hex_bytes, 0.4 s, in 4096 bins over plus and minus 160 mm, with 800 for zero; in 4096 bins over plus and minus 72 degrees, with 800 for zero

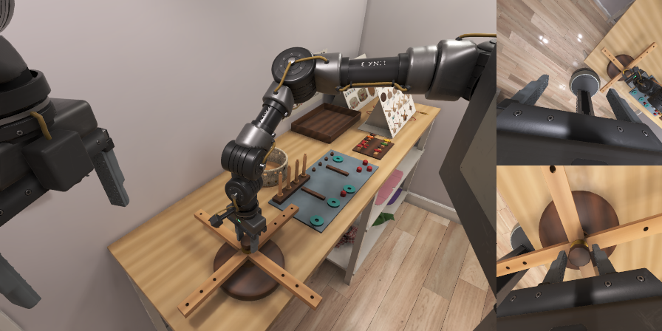R -37 630 508, -2 100 -1, -68 -1 73, 48. L -179 201 177, 0 100 0, 28 0 96, 110. Camera 1552, -3 58 82, 100 5 0

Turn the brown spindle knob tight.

8038008048218013B68FB800800800800800800000
